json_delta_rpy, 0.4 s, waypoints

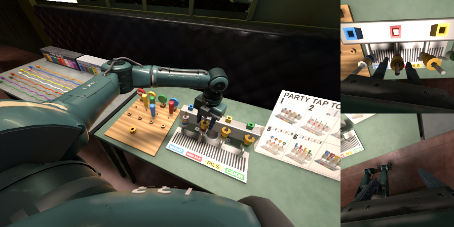R 309 -368 384, 0 0 -100, 0 -100 0, 110. L 499 117 149, 0 0 -100, -17 -99 0, 47. Base. Head 32 45. Camera 99 43 588, 60 37 -71, 52 -85 0

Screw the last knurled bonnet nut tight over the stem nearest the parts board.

{"right": {"position": {"x": -0.3, "y": -0.1, "z": 0.3}}, "left": {"position": {"x": -2.7, "y": 6.2, "z": 51.3}, "rotation": {"roll": -0.1, "pitch": -0.1, "yaw": 1.4}}, "head": {"pan": -0.1, "tilt": 0.0}}
